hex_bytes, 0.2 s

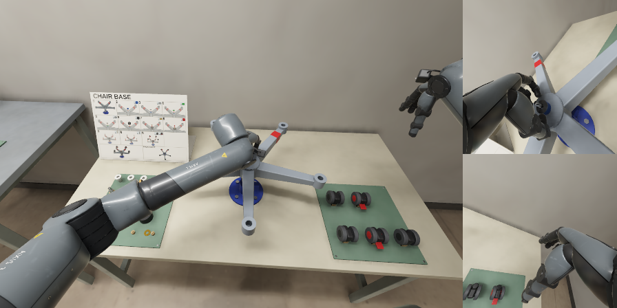R 490 341 463, 1 100 0, 41 0 91, 96, tips 17 -13 122, 29 106 123, 6 107 125, -18 107 121. L 56 519 486, -1 100 3, -45 2 -89, 22, tips 18 -20 108, 26 -73 109, 6 -43 74, -13 -40 66. Base. Head -10 46. Camera 712, 0 72 70, 100 0 0

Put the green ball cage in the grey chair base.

8008008008008008000008008008008008008008008008008008008007FF7FB78F800800800C4B800800800800800800800800800800800800800800800800800
